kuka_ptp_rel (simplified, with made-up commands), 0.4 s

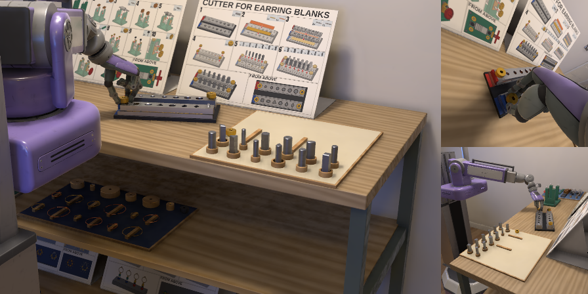R joints -26 79 46 -36 -61 70, 623 180 52, 3 0 -100, 86 -52 2, 17, tips 14 31 121, 25 63 123, 6 64 122, -8 28 65, -17 31 57. Torso joints 702. Base. Camera -864 -854 626, 83 42 -37, 45 -89 1

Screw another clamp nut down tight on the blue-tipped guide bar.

PTP_REL {A1 -1.54, A2 1.50, A3 88.5, A4 2.14, A5 -30.16, A6 36.60}
GRIP(2.3)
SET_thumb({thumb_x 1.6, thumb_y -0.6, thumb_z 0.3})
SET_ring({ring_x 0.1, ring_y 0.9, ring_z -0.6})
